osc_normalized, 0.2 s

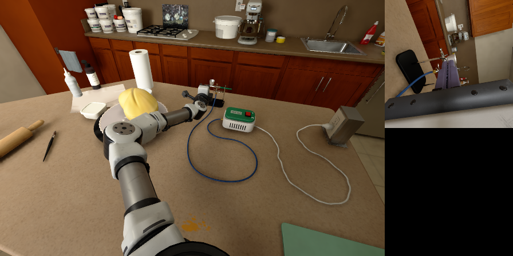R 1051 -77 1045, 97 -25 -5, 4 -3 100, 1. Base. Head 0 42. Camera 254 0 1477, 74 0 -67, 0 -100 0

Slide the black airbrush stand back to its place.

[0.061, 0.078, -0.041, 0.048, 0.085, 0.106, 0.90, 0.000, 0.000, 0.000, 0.000, 0.000]
